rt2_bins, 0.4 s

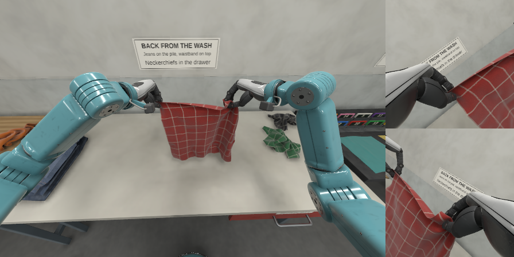R 536 -133 1192, 30 38 -87, 85 31 42, 0, tips 17 44 122, 23 57 125, 4 53 123. L 536 122 1192, 40 -21 -89, -90 8 -43, 0, tips 15 -46 122, 21 -55 126, 3 -47 124. Base. Head 0 42. Camera 127 0 1449, 74 0 -67, 0 -100 0

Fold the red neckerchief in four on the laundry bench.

0 128 128 128 128 128 128 255 128 128 128 128 128 128 128 128 128 128 128 128 128 128 128 255 128 128 128 128 128 128 128 128 128 128 128 128 128 128
